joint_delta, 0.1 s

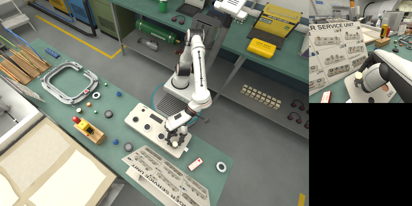R joints -34 4 97 -61 60 99, 659 270 99, 42 35 -84, 65 -76 0, 13, tips 21 43 176, 21 91 177, 9 64 89, -14 61 80, -31 60 72. Torso joints 272. Base. Camera 902 294 926, -41 -28 -87, -58 81 1

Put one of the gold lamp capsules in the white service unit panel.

R498498503499501501487t501510497i502490498m500500500r500500500l501500500 B500500500
